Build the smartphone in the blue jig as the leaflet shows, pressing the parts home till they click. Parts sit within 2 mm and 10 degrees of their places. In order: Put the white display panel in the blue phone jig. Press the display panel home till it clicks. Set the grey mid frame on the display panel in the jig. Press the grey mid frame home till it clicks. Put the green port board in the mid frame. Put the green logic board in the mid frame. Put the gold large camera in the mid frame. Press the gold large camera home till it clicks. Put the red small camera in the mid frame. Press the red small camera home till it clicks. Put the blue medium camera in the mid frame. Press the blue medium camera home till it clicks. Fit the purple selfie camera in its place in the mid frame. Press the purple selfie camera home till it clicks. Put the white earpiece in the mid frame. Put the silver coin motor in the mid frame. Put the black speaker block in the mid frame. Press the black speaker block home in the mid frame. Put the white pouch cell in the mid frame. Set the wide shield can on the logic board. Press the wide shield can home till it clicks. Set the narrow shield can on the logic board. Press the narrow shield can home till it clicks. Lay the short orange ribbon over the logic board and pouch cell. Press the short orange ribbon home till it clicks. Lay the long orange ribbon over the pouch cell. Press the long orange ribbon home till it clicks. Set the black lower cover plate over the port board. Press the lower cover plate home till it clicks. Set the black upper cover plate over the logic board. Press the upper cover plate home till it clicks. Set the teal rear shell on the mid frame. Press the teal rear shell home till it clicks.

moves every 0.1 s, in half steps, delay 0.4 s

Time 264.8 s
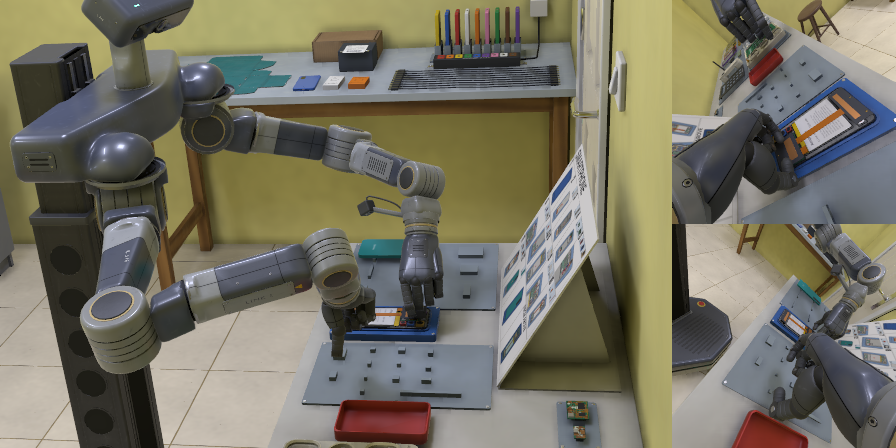C524 R487702593500600500514500599028t516517607i516577608m506544574r490540566l479539559e414662545 L518719647502600500516500599013t517474606i518437608m506456574r491460566l479461560e491672741

Lt500496500i501505500
Lt500496500i501505500
Lt499496500i500505500
Lt500496500
Lt500496500
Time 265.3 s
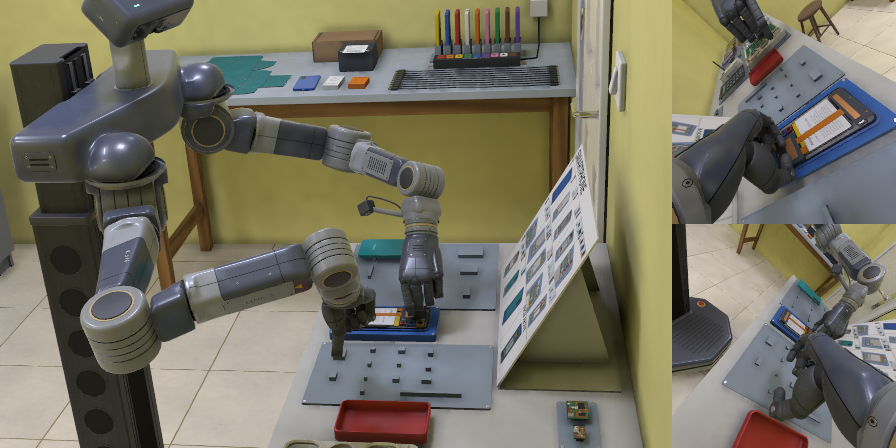C524 R487702593500600500514500599028t516517607i516577608m506544574r490540566l479539559e414662545 L518719647502600500516500599003t518468606i519444608m506456574r491460566l479461560e491672741

Lt500496500i500501499
Lt500496500
Lt500495500
Lt500500499
Lt500499498i500503498m500500499r500500499l500500499
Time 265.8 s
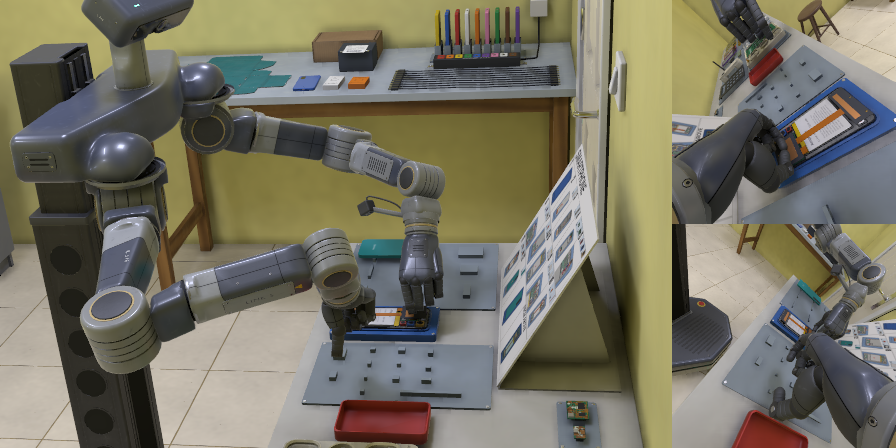C524 R487702593500600500514500599028t516517607i516577608m506544574r490540566l479539559e414662545 L518719647502600500516500599000t517462607i519448608m506457574r491460566l479461560e491672741

L498500502t501498498i501504498m500500497r500500497l500500498
L498504502t501493496i501507496l500500497
L500508502t501496498i501504498m500500497r500500497l501500497
L500510500498498502500t500498499i500502499m500500497r500500497
L500510500m500500497l500499498
L500510502t500498499i500501500r499499498
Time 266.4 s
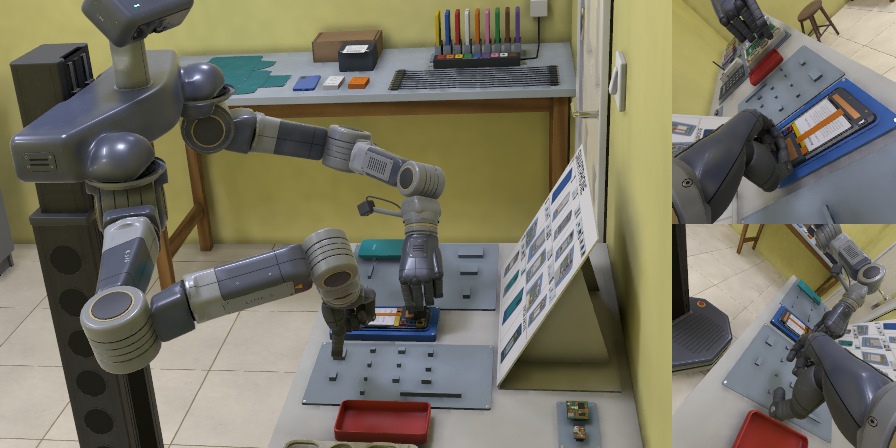C524 R487702593500600500514500599028t516517607i516577608m506544574r490540566l479539559e414662545 L518719646502600500516500599000t518460606i519450607m506456572r491460564l479461558e491672741

L500514502t502487492i502511493
L500518502500502502500t504476483i505520484m500500499e500502496
L500522502t506471476i507525477m500499498r500499498l500499498
L500526502m500500497
L500530502502500500500m500500497r500499497l500499498
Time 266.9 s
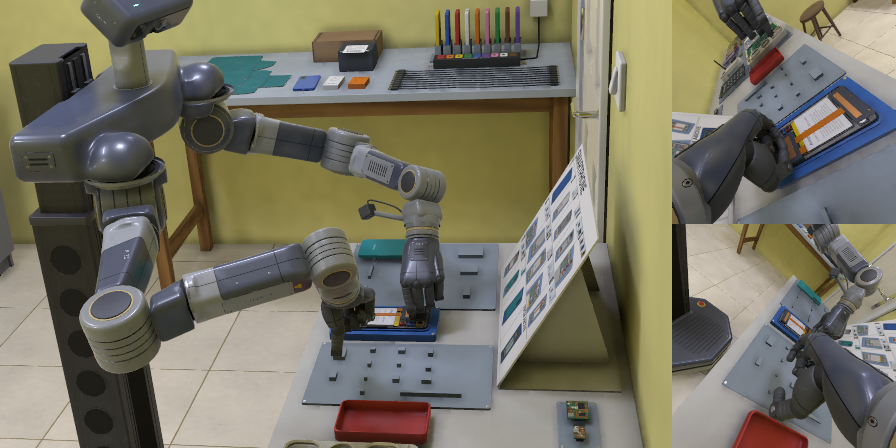C524 R486702593500600500514500599028t516517607i516577608m506544574r490540566l479539559e414662545 L519720646501600498515502599000t517461605i520450606m506456568r490459560l479460555e491674741

Lm500500497l500499498
L500530502m500499498r500499498
hold
Lr500499499
L500528502
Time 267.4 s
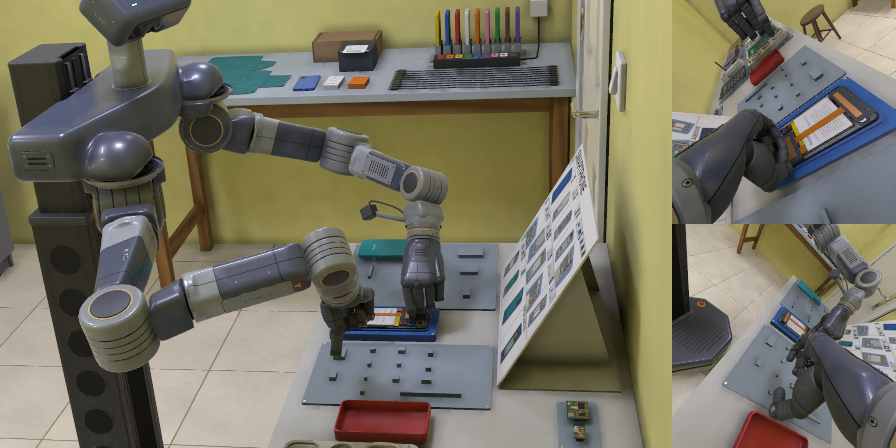C524 R486702594500600500514500599028t516517607i516577608m506544574r490540566l479539559e414662545 L519721646500600497516503599000t518460605i520450606m507456564r490458557l478458552e491674741

L500516502
L500502502
L500494500
L500488500t506472476
L498488502t505474479i506523479
Lt505476481i506522481
Lt504478483i505520483m500500501r500500501
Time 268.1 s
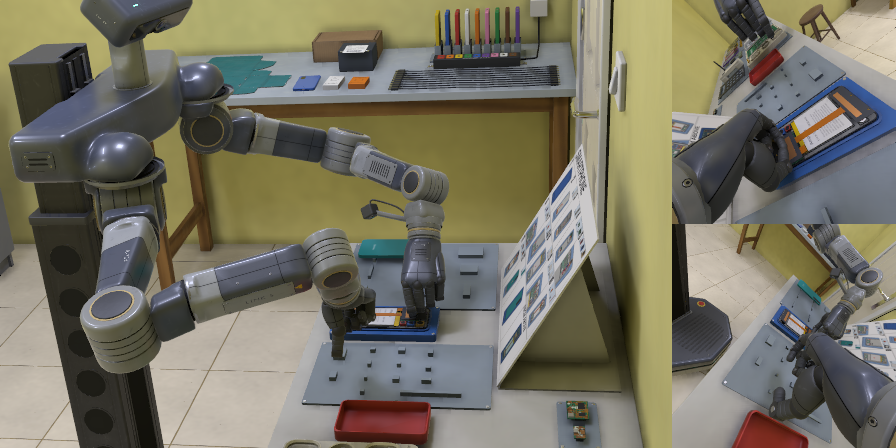C524 R487702593500600500514500599028t516517607i516577608m506544574r490540566l479539559e414662545 L519720646499600498516502599000t517459606i519450607m507455563r490457556l478458551e491673741

Lt504479485i505519485l501501501
Lt504479484i505519484m500500501r500500501
Lt504480485i505518486m500499498r499499498l500500499
Lt503483487i504515488
Lt503485489i504513490m500499497l500499498
Lt502489491i503510492m500499497r500499498l500499498
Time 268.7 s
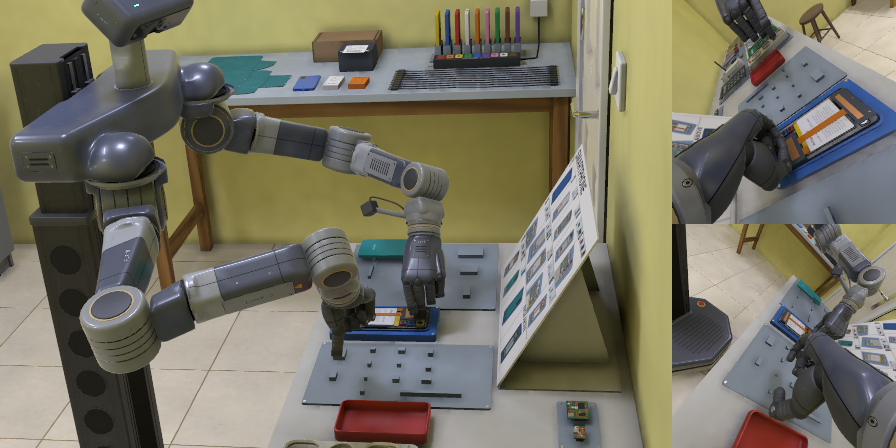C524 R487702593500600500514500599028t516517607i516577608m506544574r490540566l479539559e414662545 L519719646500600498516502599000t517459606i519450607m507455564r490457557l479459552e491672741

Lt502491493i503507494r500499498
L498496508t501496496i502503497m500499498r500499498l500499498
L497490522t500501499i501498500m500500499l500499499
L496484544t500501499m500501503r500500502l501501502
L496480570t500501500m500502505r500501504l501502504e482494555
L495480592t501495497i501505497m500502507r500502505l501502505e474494571
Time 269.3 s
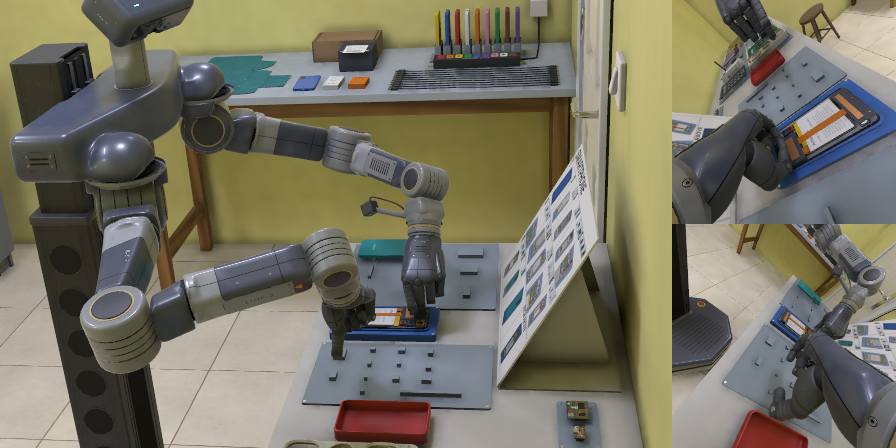C524 R487702593500600500514500599028t516517607i516577608m506544574r490540566l479539559e414662545 L519719646500600498516502599000t517459605i519449606m507453560r490456554l478457549e491672741

L494482602t503483488i503515488r500502504e463500575
L492488606t505475479i505522479m500500502r500500501l501501501e456506571
L492494608t505479482i504519483m500500497r500499497l500499498e452506566
L494500608t504483487i504516487m500500497r500499497l500499498e450504562
L494500606t503487490i504512490m500500497l500499498
